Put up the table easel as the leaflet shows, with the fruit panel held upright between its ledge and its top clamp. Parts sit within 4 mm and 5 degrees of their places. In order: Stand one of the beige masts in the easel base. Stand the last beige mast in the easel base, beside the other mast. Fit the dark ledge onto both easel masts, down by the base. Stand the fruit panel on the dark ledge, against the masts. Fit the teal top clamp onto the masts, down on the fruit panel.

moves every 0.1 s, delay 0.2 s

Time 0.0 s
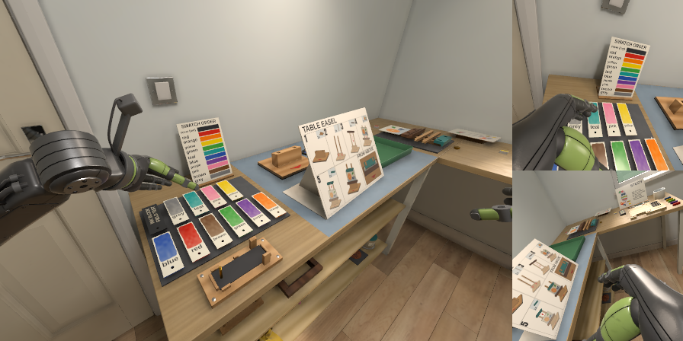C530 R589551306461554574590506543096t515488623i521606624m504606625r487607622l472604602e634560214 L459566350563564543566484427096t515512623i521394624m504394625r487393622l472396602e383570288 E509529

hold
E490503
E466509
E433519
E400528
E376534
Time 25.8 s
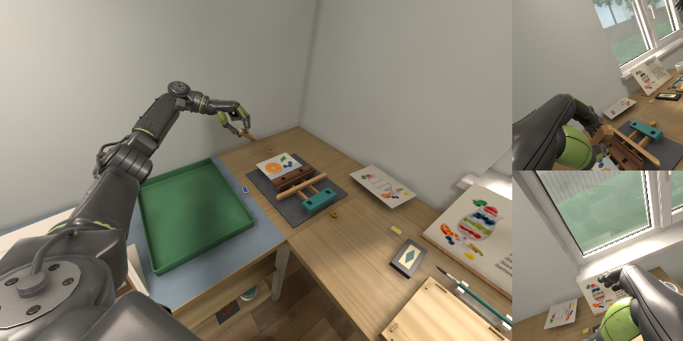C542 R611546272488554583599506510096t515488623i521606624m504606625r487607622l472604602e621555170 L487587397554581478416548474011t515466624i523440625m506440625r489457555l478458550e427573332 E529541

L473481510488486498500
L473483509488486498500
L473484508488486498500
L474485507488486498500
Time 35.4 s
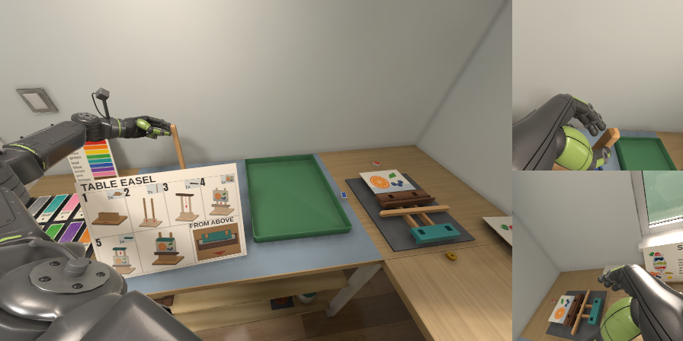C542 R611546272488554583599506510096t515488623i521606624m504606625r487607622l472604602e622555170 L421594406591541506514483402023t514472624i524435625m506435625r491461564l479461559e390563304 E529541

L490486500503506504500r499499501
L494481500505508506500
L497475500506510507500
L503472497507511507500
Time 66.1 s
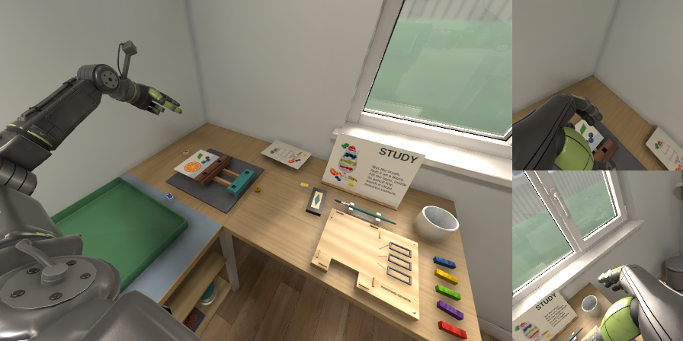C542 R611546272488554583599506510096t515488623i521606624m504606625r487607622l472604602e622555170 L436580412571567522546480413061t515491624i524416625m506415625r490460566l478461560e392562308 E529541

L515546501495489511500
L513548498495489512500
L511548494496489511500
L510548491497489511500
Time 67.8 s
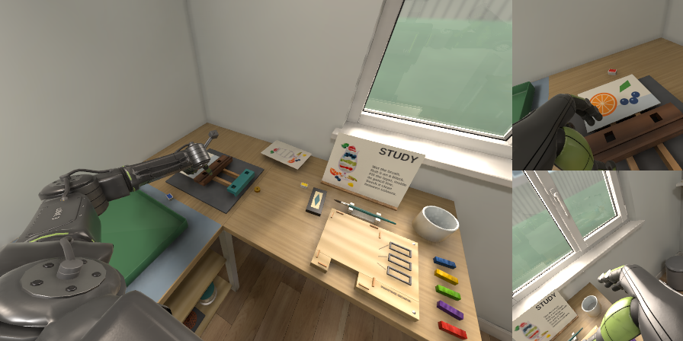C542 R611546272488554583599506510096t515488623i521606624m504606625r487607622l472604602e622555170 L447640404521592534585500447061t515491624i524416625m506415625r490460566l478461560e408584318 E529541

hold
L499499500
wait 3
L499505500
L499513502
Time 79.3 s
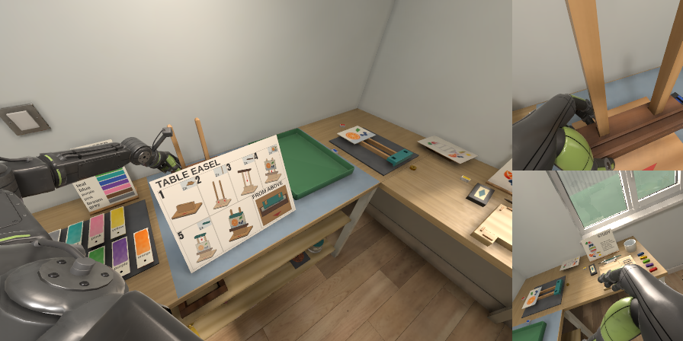C542 R611546272488554583599506510096t515488623i521606624m504606625r487607622l472604602e622555170 L429636396550586509548481414052t514486624i524420625m506420625r490457556l478458551e389564303 E529541

L500500499
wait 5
L500498500
hold
hold
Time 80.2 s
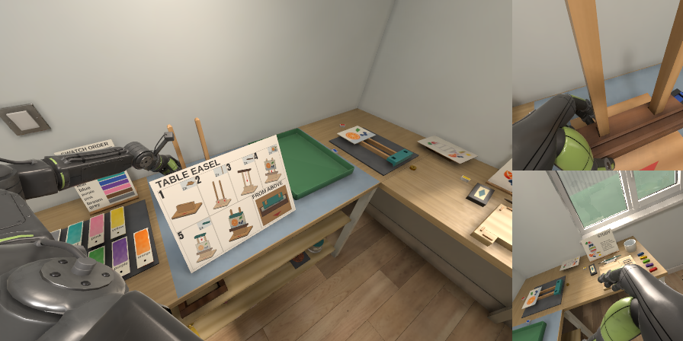C542 R611546272488554583599506510096t515488623i521606624m504606625r487607622l472604602e622555170 L430638395550586509548481414052t514486624i524420625m506420625r490457556l478458551e390564304 E529541

hold
L500500499
hold
Lm500519496
hold
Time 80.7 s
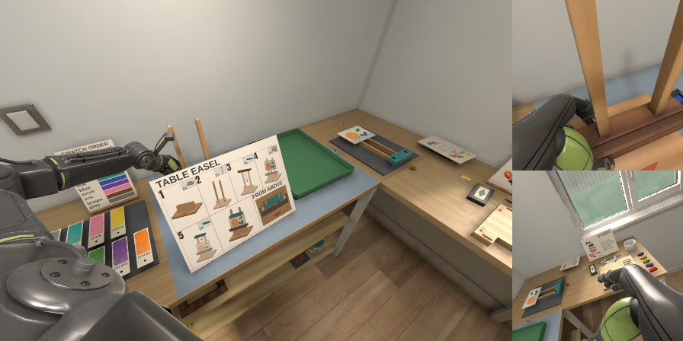C542 R611546272488554583599506510096t515488623i521606624m504606625r487607622l472604602e622555170 L430638396550586509548481414052t514486624i524420625m506420625r490457556l478458551e390564304 E529541

hold
Lt501478496i499511498m500510498
Lt500501500i499500500m499500500
Lt500502500i500498500m500498500
Lt500504500i500496500m500496500
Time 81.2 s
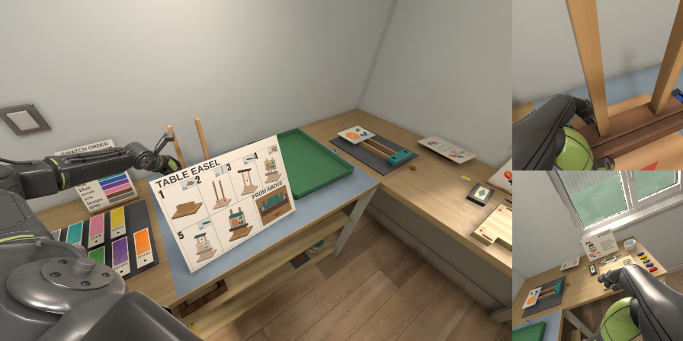C542 R611546272488554583599506510096t515488623i521606624m504606625r487607622l472604602e622555170 L430638396550586509548481414054t514487624i524419625m506419626r490457556l478458551e390564304 E529541

Lt501508500i500492500m500492500r500501502l500501501
Lt501507500i500493500r500500504l500501504
Lt501503500i500499500m500498500r500501505l500501503
Lt500498500r500501503l501502504
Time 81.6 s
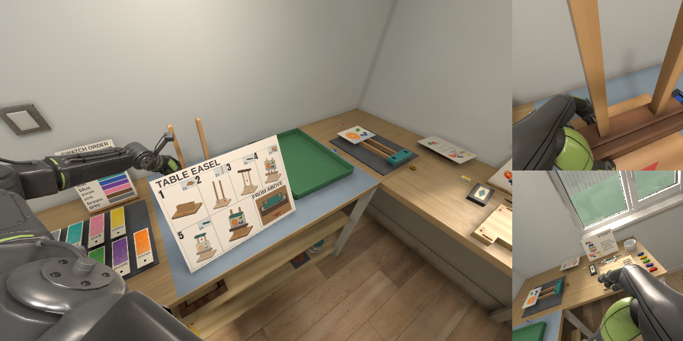C542 R611546272488554583599506510096t515488623i521606624m504606625r487607622l472604602e622555170 L430638396550586509548481414068t515495624i523412625m506412626r490458558l478459553e390564304 E529541

Lr500503504l501501504
Lm500501500l501501504
Lr500502503
Lt500499500r500500502l500500502
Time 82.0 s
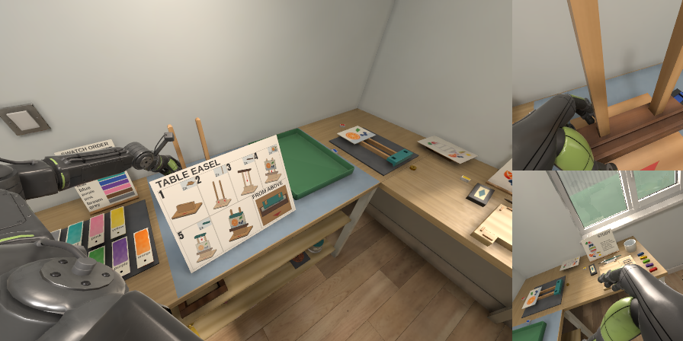C542 R611546272488554583599506510096t515488623i521606624m504606625r487607622l472604602e622555170 L430638396550586509548481414065t515494624i523414625m506413626r490460562l479461557e390564304 E529541

L498494499
L493486498r500499501
L489478497r500499501
L487473496
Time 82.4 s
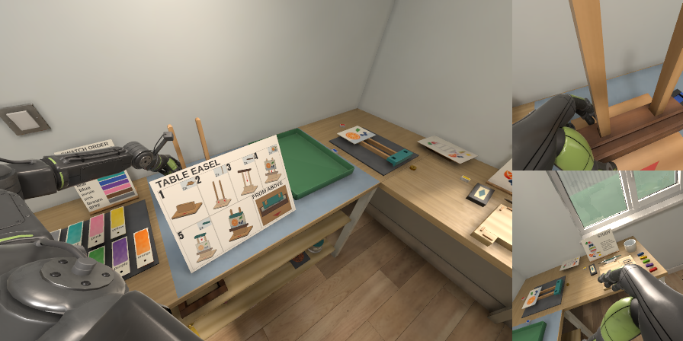C542 R611546272488554583599506510096t515488623i521606624m504606625r487607622l472604602e622555170 L427635395550586509548481414064t515493624i523414625m506413626r490460565l478461560e389563303 E529541

L487473496499499500500r500500501
L489478497498498500500
L490480499496495499500
L489478502493492499500
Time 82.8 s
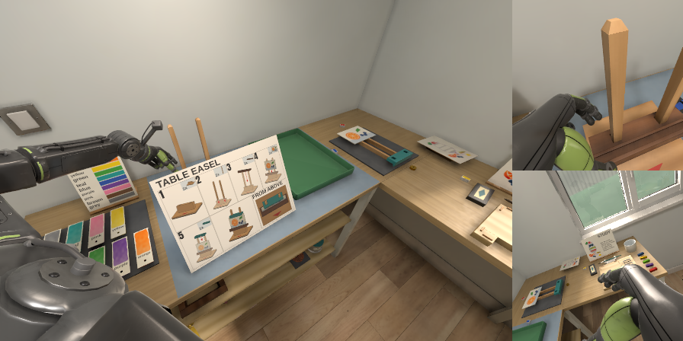C542 R611546272488554583599506510096t515488623i521606624m504606625r487607622l472604602e622555170 L423626394550586509549480415064t515493624i523414625m506413626r490460566l478461560e387556300 E529541

L490474502491490499500
L492469502491488498500
L495466499492487497500
L499465495493488497500
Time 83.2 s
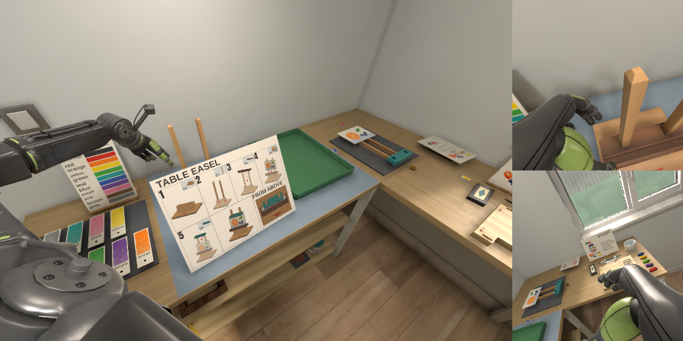C542 R611546272488554583599506510096t515488623i521606624m504606625r487607622l472604602e622555170 L419615395551586506560470426064t515493624i523414625m506413626r490460566l478461560e387556300 E529541

L504464489494488497500
L509463483494487495500
L513462476495487494500
L517463470497487493500e492487484
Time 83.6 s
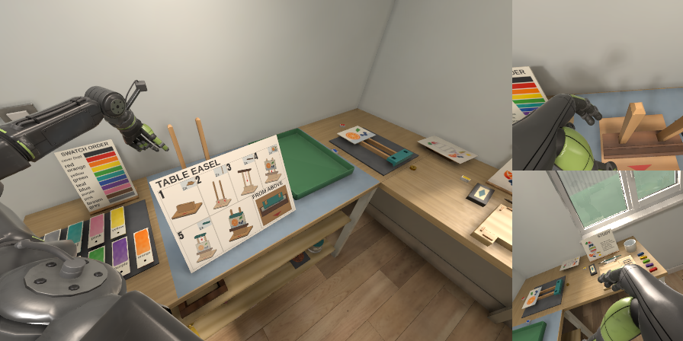C542 R611546272488554583599506510096t515488623i521606624m504606625r487607622l472604602e622555170 L420598390555583509572458444064t515493624i523414625m506413626r490460566l478461560e387555299 E529541

L518467468498488492500e492484481
L518472470499489491500e492484479
L515480475500492492500
L511486481500494493500
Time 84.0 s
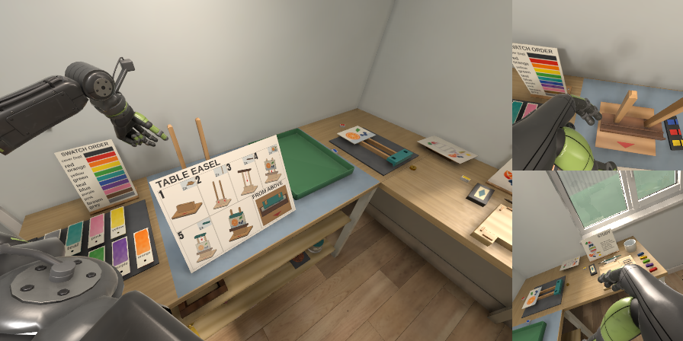C542 R611546272488554583599506510096t515488623i521606624m504606625r487607622l472604602e622555170 L428585378562577518575449458064t515493624i523414625m506413626r490460566l478461560e384548292 E529541

L506491489500497496500
L503495496500499498500
hold
hold
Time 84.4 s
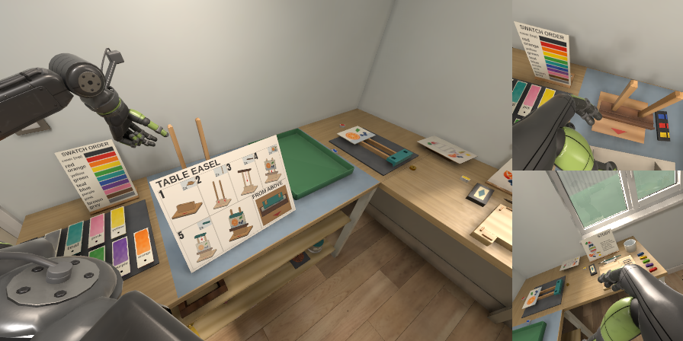C542 R611546272488554583599506510096t515488623i521606624m504606625r487607622l472604602e622555170 L430582374565573521574445461064t515493624i523414625m506413626r490460566l478461560e382545287 E529541

hold
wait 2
L501500500
hold
hold
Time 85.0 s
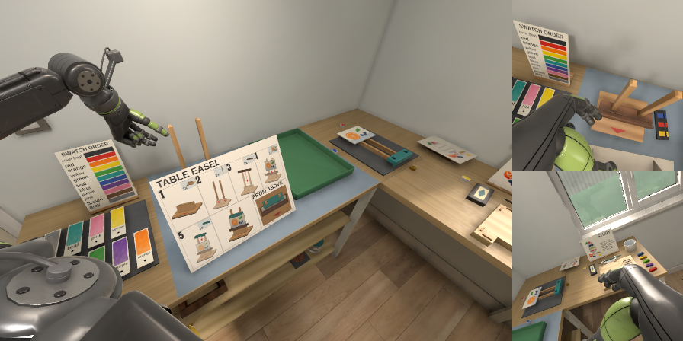C542 R611546272488554583599506510096t515488623i521606624m504606625r487607622l472604602e622555170 L430582375565573521574445461064t515493624i523414625m506413626r490460566l478461560e382546287 E529541

hold
B502499499
B507498497
B513495495
B521492492
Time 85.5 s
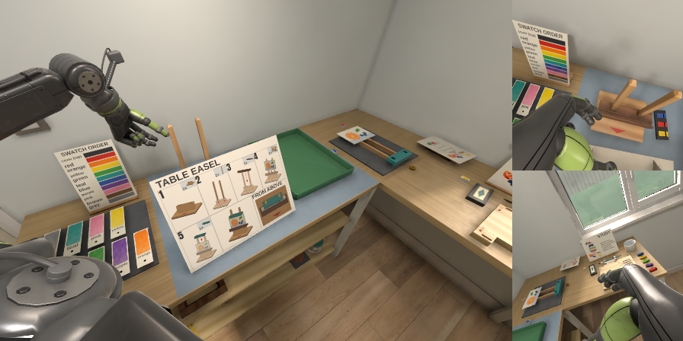C542 R611546273489554583599506510096t515488623i521606624m504606625r487607622l472604602e623555171 L431582375565573521574445461064t515493624i523414625m506413626r490460566l478461560e383546288 E529541

B528489489
B535487486
B540485484
B545482481
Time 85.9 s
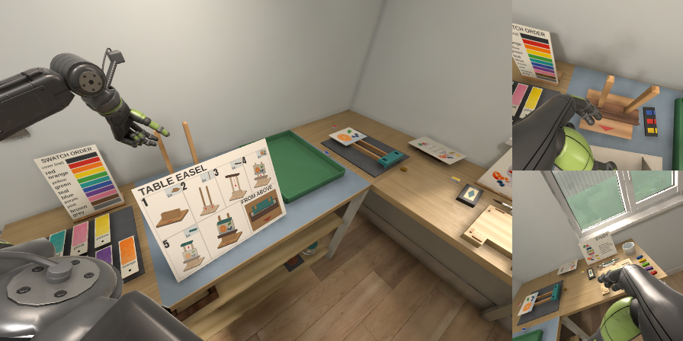C542 R611546273489554583599506510096t515488623i521606624m504606625r487607622l472604602e623556171 L431582375565573521574445461064t515493624i523414625m506413626r490460566l478461560e383546289 E529541

B550480479
B554478477
B558477476
B561476475
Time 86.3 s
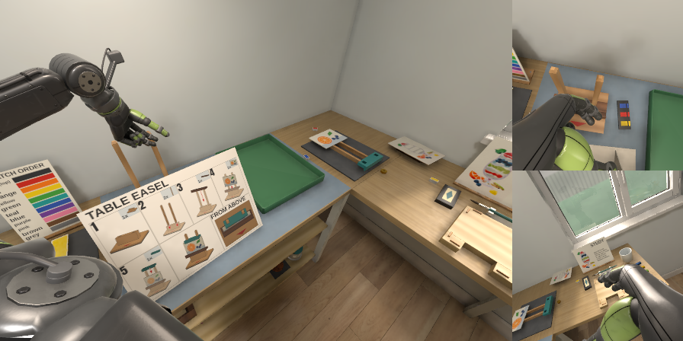C542 R611546272489554583599506510096t515488623i521606624m504606625r487607622l472604602e622555170 L431582375565573521574445461064t515493624i523414625m506413626r490460566l478461560e383546288 E529541

B563475474
B565474474
B566474473
B565474473
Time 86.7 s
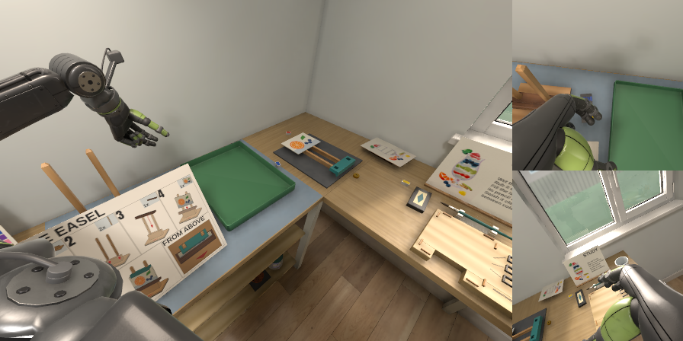C542 R611546272489554583599506510096t515488623i521606624m504606625r487607622l472604602e620555169 L430582375565573521574445461064t515493624i523414625m506413626r490460566l478461560e379546284 E529541

B563475473
B562475475
B560476476
B556478477
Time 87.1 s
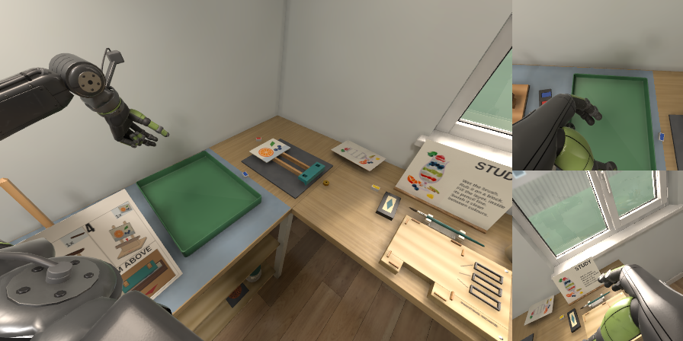C542 R611546272488554583599506510096t515488623i521606624m504606625r487607622l472604602e620555169 L430582375565573520574445461064t515493624i523414625m506413626r490460566l478461560e379546284 E529541

B553479478
B548481480
B542484483
B537486485
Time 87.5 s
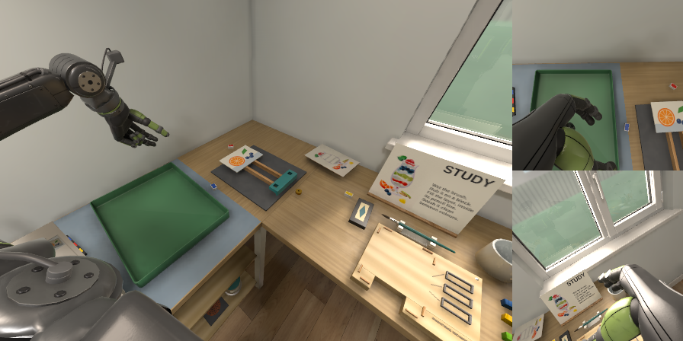C542 R611546272488554583599506510096t515488623i521606624m504606625r487607622l472604602e620555169 L430582374565573520574445461064t515493624i523414625m506413626r490460566l478461560e379545284 E529541

B531488487
B524490490
B517494493
B510496496
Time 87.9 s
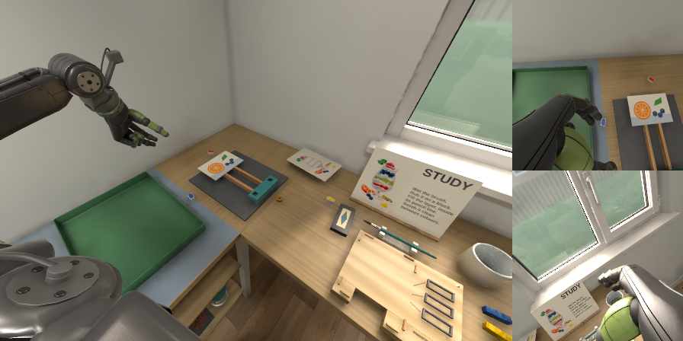C542 R611546272488554583599506510096t515488623i521606624m504606625r487607622l472604602e620555169 L430582374565573520574445461064t515493624i523414625m506413626r490460566l478461560e380545286 E529541

hold
hold
hold
hold
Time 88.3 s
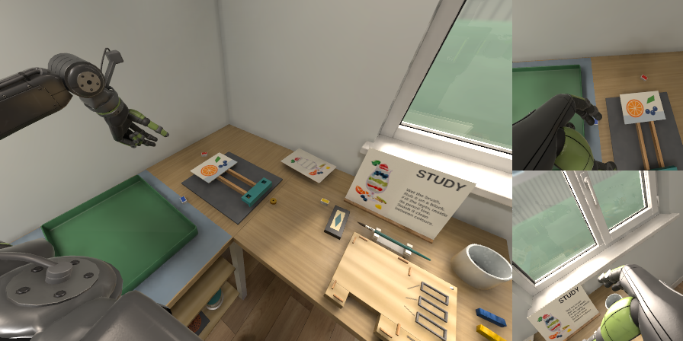C542 R611546272488554583599506510096t515488623i521606624m504606625r487607622l472604602e621555170 L430582374565573521574445461064t515493624i523414625m506413626r490460566l478461560e382545287 E529541

hold
hold
hold
hold
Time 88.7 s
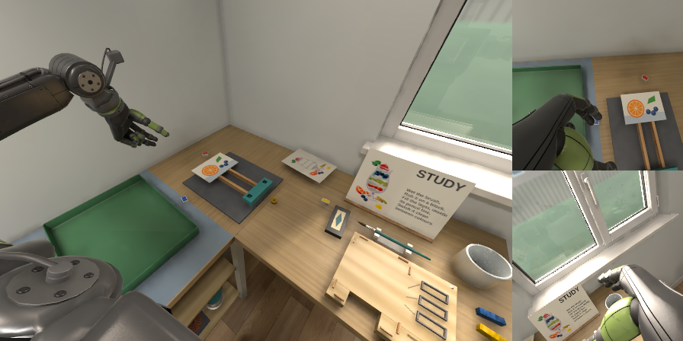C542 R611546272488554583599506510096t515488623i521606624m504606625r487607622l472604602e622555170 L430582375565573521574445461064t515493624i523414625m506413626r490460566l478461560e382546287 E529541

hold
L502505505498497500500t500492500i500508500m500508500
L505512513496494500500t500488500i500512500m500512500
L508520520494492499500i500512500m500512500
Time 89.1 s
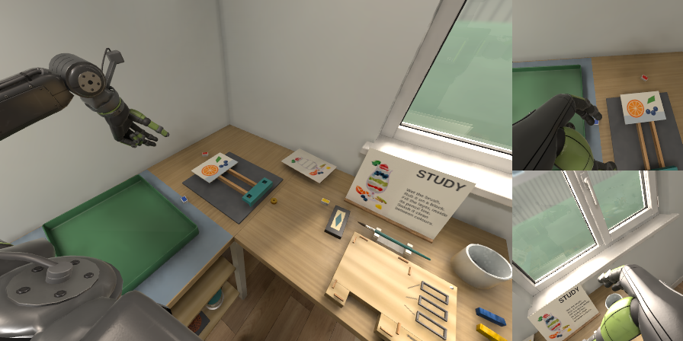C542 R611546273488554583599506510096t515488623i521606624m504606625r487607622l472604602e622555171 L431583376565573521575445463062t515492624i523415625m506415626r490460566l478461560e383546289 E529541

L509524524493490499500t500490500i500512500m500513500
L509526524493489498500t500490500i500512500m500513500
L508526522494489497500t500490500i500510500m500508500
L507525520495489497500t500491500m500506500
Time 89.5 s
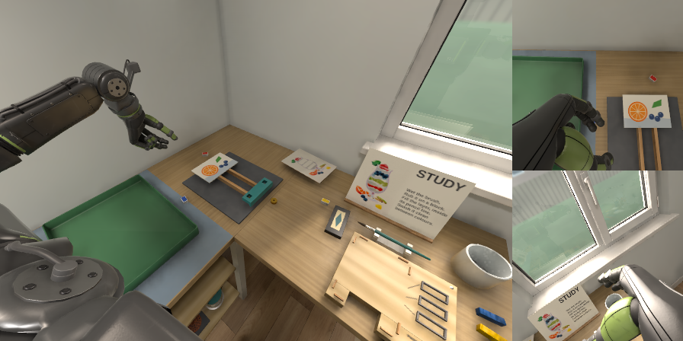C542 R611546272488554583599506510096t515488623i521606624m504606625r487607622l472604602e622555170 L434593385563574522578440479032t515478625i524431626m506431626r490460566l478461560e388558302 E529541

L506525517495490497500t500496499i500503499m500504499
L505527515495490497500t501486496i499508498m500509497r500500498l501500498
L505529514496489496500t500497499i500502500m500502499r500500499l501500500
L505529512497490495500t501490497i499505499m500504498r500500498l501500498
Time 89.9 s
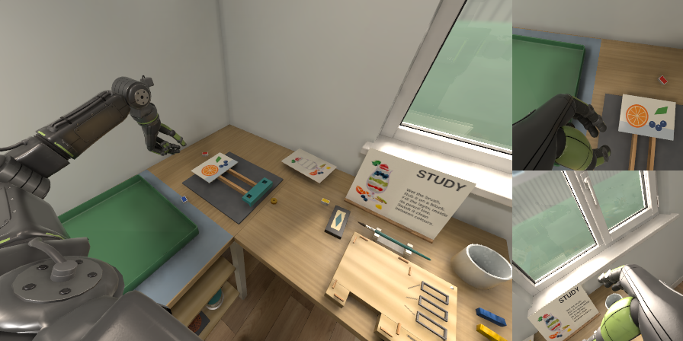C542 R611546272488554583599506510096t515488623i521606624m504606625r487607622l472604602e622555170 L437605393563573526576436496015t515469624i523439625m506439625r490460566l478461559e395567310 E529541

L503528509497491495500t500504502i500498501m500498501r500500501l500500501
L502529508497490495500t499505502i501497501m500497502
L503532508497489495500i501496501m500496502
L502534506497489495500
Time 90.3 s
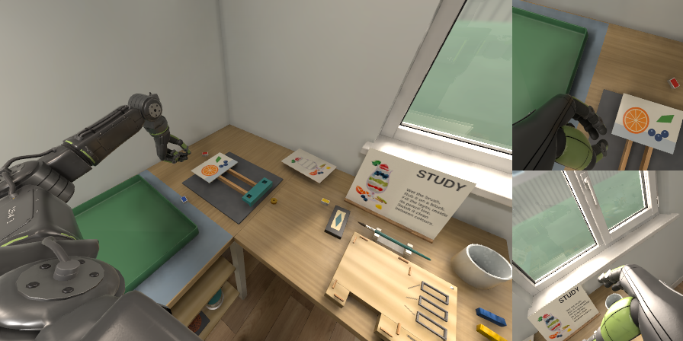C542 R611546272488554583599506510096t515488623i521606624m504606625r487607622l472604602e622555170 L438618398564570531571430511011t515466624i523440625m506440625r490460565l479461559e399573314 E529541

L501535503497490494500t500501500
L500535501498490493500
L499534501498490493500
L499531500498491494500
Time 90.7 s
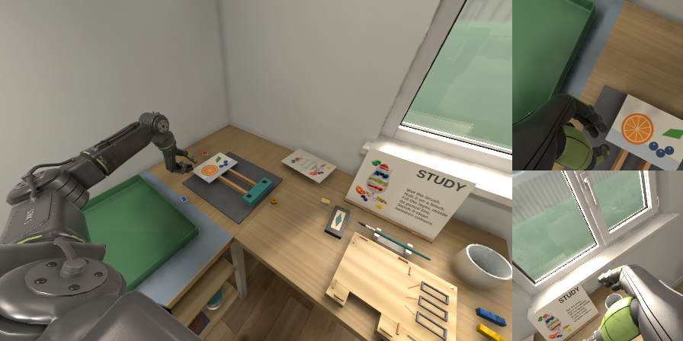C542 R611546272488554583599506510096t515488623i521606624m504606625r487607622l472604602e622555170 L439635400565565539560425526016t515469624i524438625m506438626r490460566l479461560e402579314 E529541

L500527499498492495500e502506498
L501521499499493495500e501505498
L501513500500494496500
L501507500
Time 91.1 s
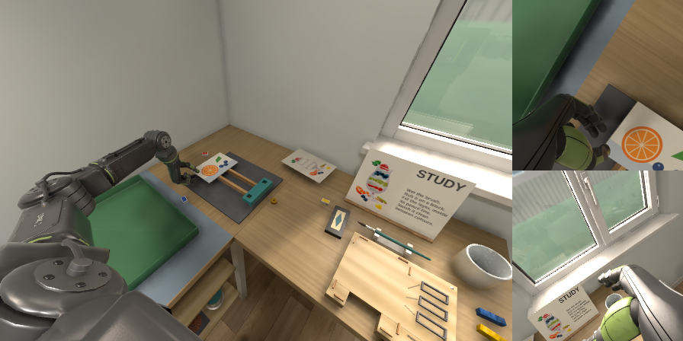C542 R611546272488554583599506510096t515488623i521606624m504606625r487607622l472604602e622555170 L439645400565562545552421534016t515469624i524438625m506438626r490460566l479461560e403583314 E529541

hold
hold
hold
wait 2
L500498498
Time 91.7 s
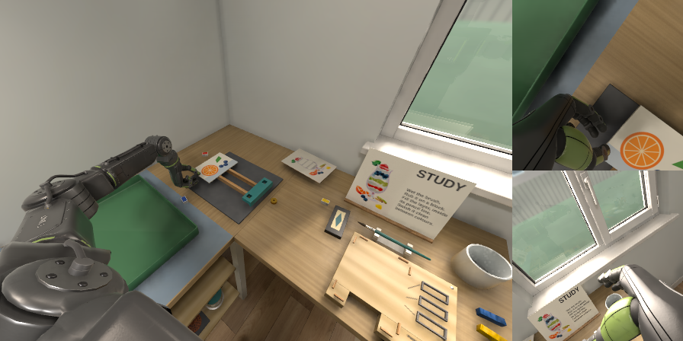C542 R611546272488554583599506510096t515488623i521606624m504606625r487607622l472604602e622555170 L439647401564561546550421535016t515469624i524438625m506438626r490460566l479461560e403584314 E529541

hold
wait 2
L501507502
L503515505499500500500
L507514509
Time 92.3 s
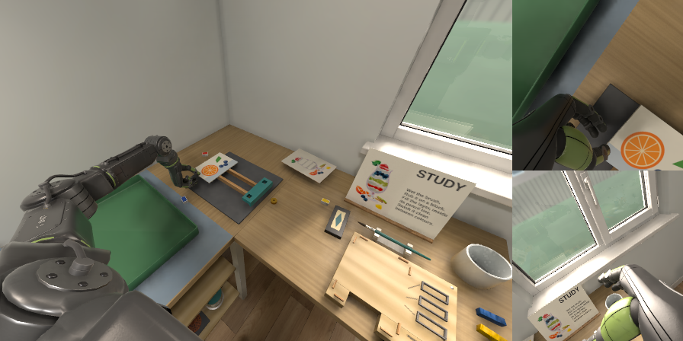C542 R611546272488554583599506510096t515488623i521606624m504606625r487607622l472604602e622555170 L439647400564561547550421535016t515469624i524438625m506438626r490460566l479461560e404585314 E529541

L509507513
L511502514
L511500513
L507499507
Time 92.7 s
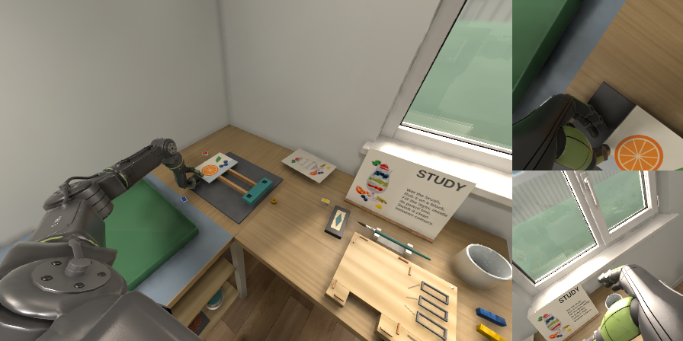C542 R611546272488554583599506510096t515488623i521606624m504606625r487607622l472604602e622555170 L443653406565561546550421536016t515469624i524438625m506438626r490460566l479461560e412589319 E529541

L502498502
hold
hold
hold
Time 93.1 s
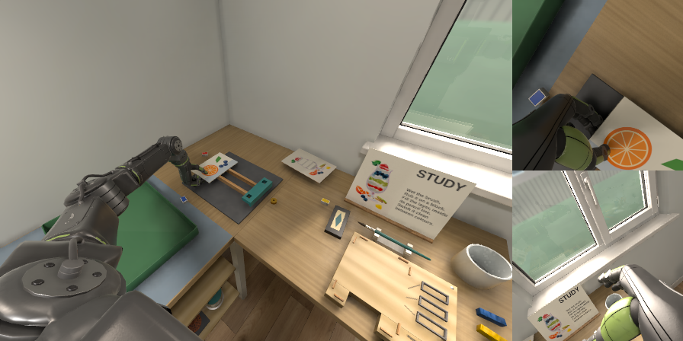C542 R611546272488554583599506510096t515488623i521606624m504606625r487607622l472604602e622555170 L444653408564561546550421536017t515469624i524438625m506438626r490460566l479461560e415589320 E529541

hold
L500499499
L500500499
hold
hold
